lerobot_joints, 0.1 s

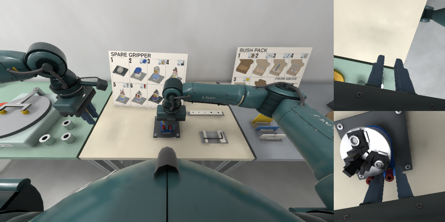R joints 77 20 -88 103 -103 89 -96, 397 -15 912, 1 1 -100, -1 -100 -1, 22. L joints 116 67 -111 126 -80 87 -33, 359 270 1022, 0 1 -100, -100 0 0, 20. Torso joints 415. Base. Head 0 48. Camera 108 0 1341, 67 0 -74, 0 -100 0
{"right_j1.pos": 77.1, "right_j2.pos": 19.6, "right_j3.pos": -88.2, "right_j4.pos": 103.1, "right_j5.pos": -102.8, "right_j6.pos": 89.4, "right_j7.pos": -96.2, "right_grip.pos": 20, "left_j1.pos": 115.8, "left_j2.pos": 66.8, "left_j3.pos": -110.9, "left_j4.pos": 125.6, "left_j5.pos": -80.4, "left_j6.pos": 87.5, "left_j7.pos": -33.2, "left_grip.pos": 18, "t1.pos": 414.6, "forward.pos": 0.0, "left.pos": 0.0, "turn_left.pos": 0.0, "pan.pos": 0.1, "tilt.pos": 48.0}

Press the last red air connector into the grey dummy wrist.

{"right_j1.pos": 78.2, "right_j2.pos": 19.6, "right_j3.pos": -87.3, "right_j4.pos": 103.6, "right_j5.pos": -101.5, "right_j6.pos": 90.5, "right_j7.pos": -96.0, "right_grip.pos": 20, "left_j1.pos": 115.8, "left_j2.pos": 66.8, "left_j3.pos": -110.9, "left_j4.pos": 125.6, "left_j5.pos": -80.5, "left_j6.pos": 87.5, "left_j7.pos": -33.2, "left_grip.pos": 18, "t1.pos": 414.7, "forward.pos": 0.0, "left.pos": 0.0, "turn_left.pos": 0.0, "pan.pos": 0.2, "tilt.pos": 48.0}
